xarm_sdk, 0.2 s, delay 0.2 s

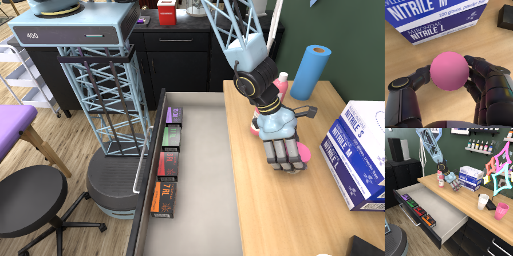R 460 771 174, 24 52 -82, 91 -41 1, 69, tips 0 -46 176, 30 40 178, 0 46 178, -30 39 178. Camera 863 486 700, -70 -3 -72, -3 100 -1
arm.set_servo_cartesian([459.8, 770.7, 174.5, 179.6, -35.1, 66.2])
arm.set_gripper_position(384)
arm.move_thumb(0.0, -46.1, 175.7)
arm.move_index(30.3, 39.5, 177.9)
arm.move_middle(0.0, 46.1, 178.2)
arm.move_ring(-30.3, 38.8, 177.7)

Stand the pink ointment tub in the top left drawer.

arm.set_servo_cartesian([460.0, 737.0, 216.7, 179.9, -35.0, 64.7])
arm.set_gripper_position(301)
arm.move_thumb(0.0, -26.1, 172.5)
arm.move_index(30.3, 30.7, 176.6)
arm.move_middle(0.0, 28.9, 176.1)
arm.move_ring(-30.3, 30.9, 176.5)
